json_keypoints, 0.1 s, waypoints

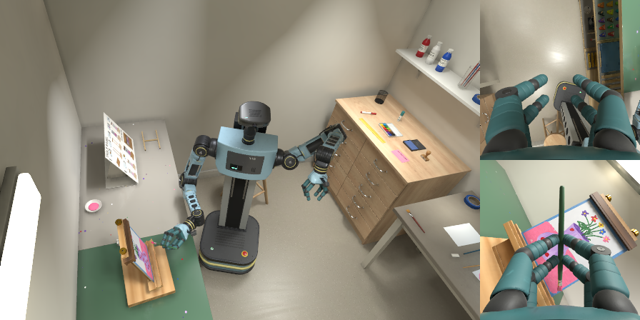R 578 -305 215, 86 -51 7, -32 -42 85, 1, tips 19 -7 131, 19 10 131, -19 9 130, -19 -8 130. L 340 337 455, 31 0 -95, 26 -96 9, 36, tips 19 26 131, 19 -26 131, -19 -26 131, -19 26 131. Base. Camera 1331 -36 1589, -71 1 -70, -11 99 12
{"right": {"points": [475.1, -243.5, 206.8, 581.4, -300.1, 206.3, 574.9, -308.9, 223.8], "thumb": [18.9, -6.8, 131.0], "index": [18.6, 10.0, 130.6], "middle": [-18.6, 9.4, 130.3], "ring": [-18.6, -8.0, 130.1]}, "left": {"points": [302.8, 337.7, 569.1, 346.9, 310.4, 457.4, 332.7, 363.9, 452.5], "thumb": [18.7, 26.1, 130.8], "index": [18.6, -25.7, 130.5], "middle": [-18.6, -25.7, 131.5], "ring": [-18.6, 25.6, 131.3]}, "base": [0.0, 0.0, 0.000]}

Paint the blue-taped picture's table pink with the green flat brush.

{"right": {"points": [471.9, -233.4, 211.3, 577.5, -291.2, 211.7, 571.0, -299.5, 228.6], "thumb": [18.8, 18.4, 115.9], "index": [17.6, -28.1, 101.6], "middle": [-19.6, -28.6, 100.3], "ring": [-19.6, 28.9, 100.2]}, "left": {"points": [302.4, 338.0, 568.8, 347.1, 309.6, 457.5, 332.9, 363.8, 452.2], "thumb": [18.7, 26.3, 130.7], "index": [18.6, -26.8, 130.5], "middle": [-18.6, -25.6, 131.5], "ring": [-18.6, 26.3, 130.4]}}
